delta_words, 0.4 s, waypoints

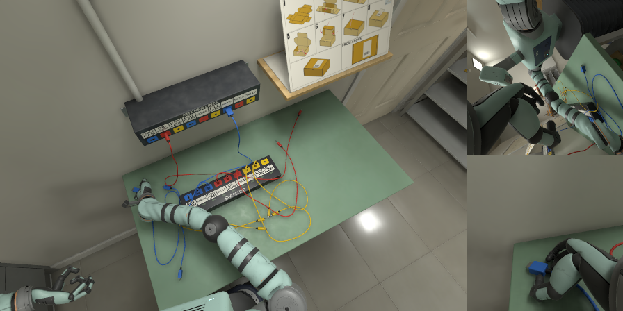R -463 995 356, -69 71 15, 21 0 98, 19, tips 14 18 91, 14 61 92, 5 37 62. L -444 731 18, 36 50 79, -91 0 41, 21, tips 13 -16 90, 14 -63 92, 6 -37 63. Base. Camera 1806, -3 88 47, 100 3 0

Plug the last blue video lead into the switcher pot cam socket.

R left 3 near 2 open 1t499500500i500500500m500500499 L right 0 tipaway 0 close 1t500500500i500500499m500500500 B500500500
